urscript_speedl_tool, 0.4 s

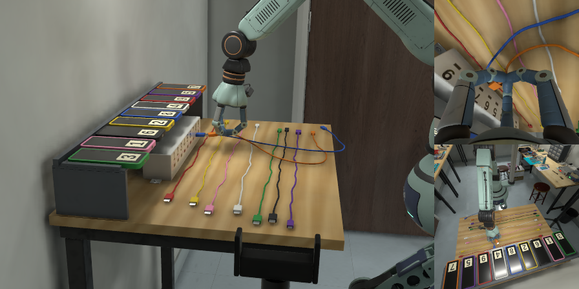R 23 435 1427, -14 99 0, 39 6 -92, 0, tips 0 -8 134, 6 3 132, -4 4 133. Base. Camera 474, 0 31 95, 100 -1 0

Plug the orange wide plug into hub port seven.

speedl(in_tool([-0.022, -0.021, 0.028, 0.00, 0.00, 0.00]), a=5)
rq_move(233)
set_thumb([0.000, 0.000, 0.000])
set_index([0.000, 0.000, 0.000])
set_middle([0.000, 0.000, 0.000])
set_base([0.000, 0.000, 0.000])
